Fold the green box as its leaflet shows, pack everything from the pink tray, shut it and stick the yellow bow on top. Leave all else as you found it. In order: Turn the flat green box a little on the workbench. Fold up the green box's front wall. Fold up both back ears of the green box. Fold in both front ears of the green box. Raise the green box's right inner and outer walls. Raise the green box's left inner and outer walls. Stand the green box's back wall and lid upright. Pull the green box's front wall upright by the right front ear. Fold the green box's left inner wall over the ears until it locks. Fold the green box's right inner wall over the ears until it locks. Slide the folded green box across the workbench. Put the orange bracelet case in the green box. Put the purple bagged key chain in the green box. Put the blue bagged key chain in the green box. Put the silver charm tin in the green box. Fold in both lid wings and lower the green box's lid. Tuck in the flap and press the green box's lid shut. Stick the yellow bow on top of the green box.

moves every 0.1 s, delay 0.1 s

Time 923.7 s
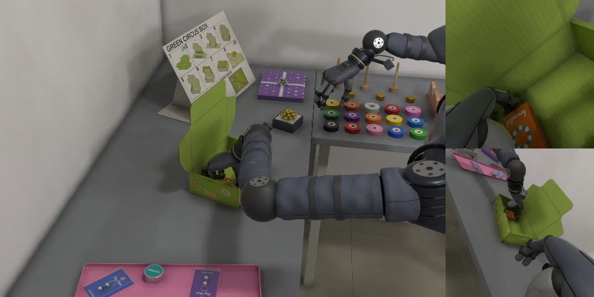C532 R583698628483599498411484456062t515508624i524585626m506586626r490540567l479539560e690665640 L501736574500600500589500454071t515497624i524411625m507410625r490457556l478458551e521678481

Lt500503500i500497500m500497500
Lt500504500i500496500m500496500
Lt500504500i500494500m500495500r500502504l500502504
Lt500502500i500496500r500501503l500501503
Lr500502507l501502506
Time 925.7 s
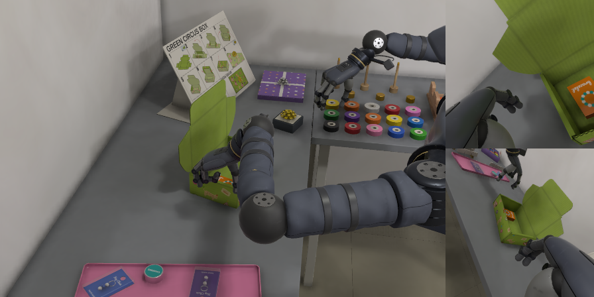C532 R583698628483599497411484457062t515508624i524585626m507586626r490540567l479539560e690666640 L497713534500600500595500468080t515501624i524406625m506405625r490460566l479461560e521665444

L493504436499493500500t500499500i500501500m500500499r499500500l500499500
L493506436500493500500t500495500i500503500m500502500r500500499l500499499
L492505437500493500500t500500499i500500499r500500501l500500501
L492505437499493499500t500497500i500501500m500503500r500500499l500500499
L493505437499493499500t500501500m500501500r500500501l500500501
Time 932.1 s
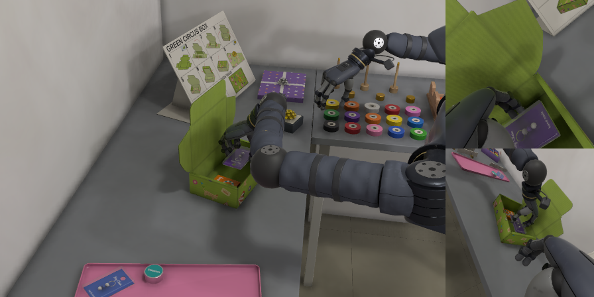C532 R583698628483599498411484456062t515508624i524585626m507586626r490540567l479539560e690665640 L512726594500600500588499453056t515489624i524418625m506418625r490457556l478458551e527672502

L500527500
L500517499
L500508499
hold
hold
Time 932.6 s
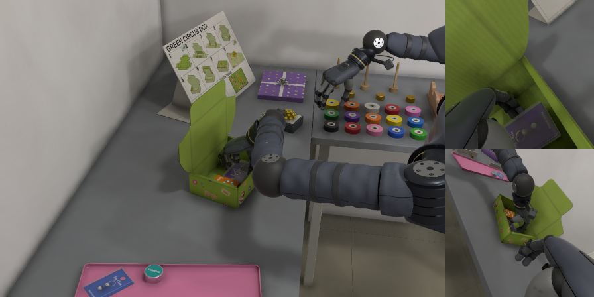C532 R583698628483599498411484456062t515508624i524585626m507586626r490540567l479539560e690665640 L512736594500600500588500453056t515489624i524418625m506418625r490457556l478458551e528678502

hold
Lt501492500i500503500m500504500
Lt500499500i500500501m500501500
Lt500502500i500498500m500498500
Lt500502500i500497500m500497500
Lt500503500i500496500m500496500
Lt500505500i500493500m500493500r500501502l500501501
Li500493500m500493500r500504504l501502505
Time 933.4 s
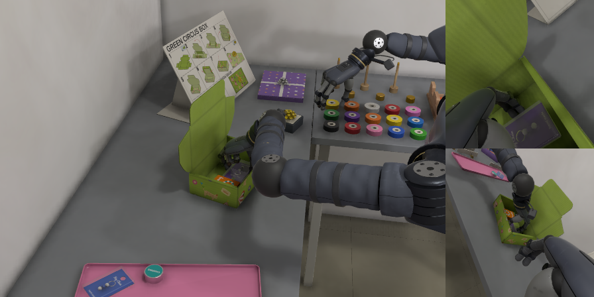C532 R583698628483599498411484456062t515508624i524585626m507586626r490540567l479539560e690665640 L512736594500600500588500453065t515494624i524414626m506414625r490457556l478458551e528678502

Lt500502500i500494499m500494500r500501505l500502503
Li499496500m500495501r500501503l501502505
Li499499500r500499505l500500503
L500495500i500502500
L500487500l500500502
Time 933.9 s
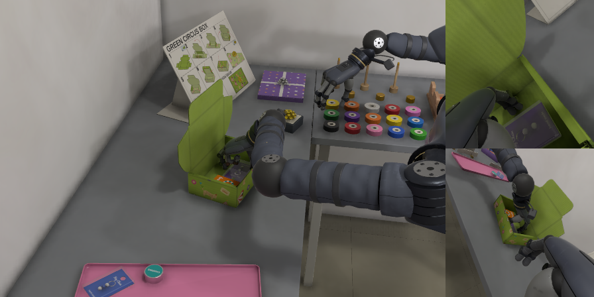C532 R583698628483599498411484456062t515508624i524585626m507586626r490540567l479539560e690665640 L512736594500600500588500453073t515496624i523409625m506408626r490459563l478460557e528677502

L499473500m500501500r500500502
L500459500m500503500
L499451497r500501501l501500501e495474498
L497453493r500501501e494474493
L489465480500502500500e489480478
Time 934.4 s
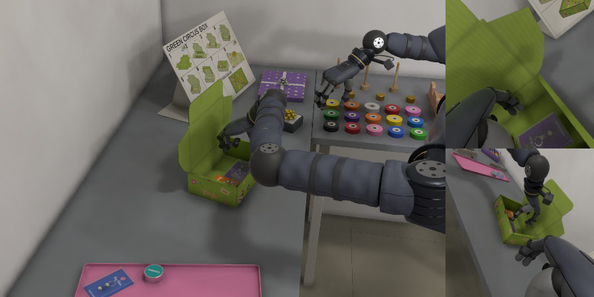C532 R583698628483599498411484456062t515508624i524585626m507586626r490540567l479539560e690665640 L512718594500600500588500453071t515496624i524411625m506410626r490459565l479460559e526670501

Re500500500 L480482462500504500500e484490460
L473494448500505500500l500501500e483498444
L471500442500505500500e486500438
Re500501500 L471503441499505499500
L471502442499505499500
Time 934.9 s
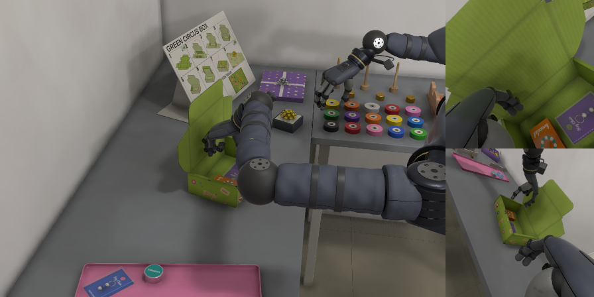C532 R583698627483599498411484456062t515508624i524585626m507586626r490540567l479539560e690666640 L498711567500600500584500446071t515496624i524411625m506410626r490460566l479461559e519665472

L470501442500506500500t500501500i500499500
L470504441500506500500
L467503443500505500500
L466503445500505500500
L463503447500505500500m500499499
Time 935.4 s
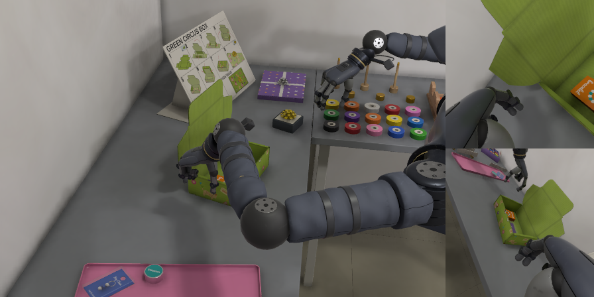C532 R583698627483599498411484456062t515508624i524585626m507586626r490540567l479539560e690665640 L483712539500600500579500439072t515497624i524410625m506410626r490460566l479461559e521666448

L461504448500505500500e512498466
L459504449500505500500t500501500i500499500m500499500
L459504449500506500500
L459505449499506500500
L458505449499506500500
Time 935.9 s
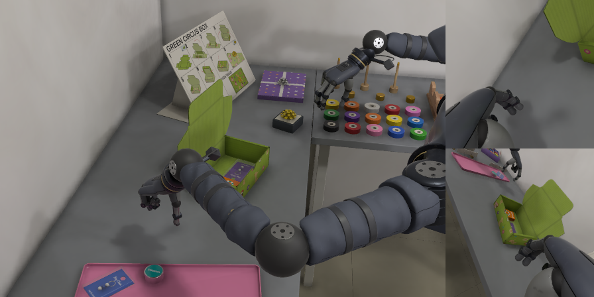C532 R583698628483599498411484456062t515508624i524585626m507586626r490540567l479539560e690665640 L462714512500600500572500431073t515497624i524409625m506409625r490460566l479461559e527666431

L458504450500506500500
L459504450500505500500
L461504452500505501500t500501500i500499500m500499500e495501510
L464504456499505501500
L467503461499504501500
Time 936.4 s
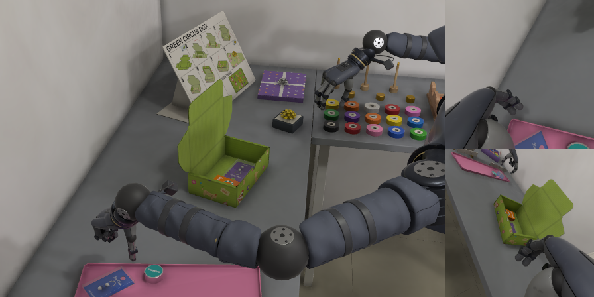C532 R583698628483599498411484456062t515508624i524585626m507586626r490540567l479539560e690664640 L439717483500600500565500424074t515498624i524409625m506408626r490460566l479461559e526668433

L480503476
hold
L500499498499501501500
hold
L500500500500500500500
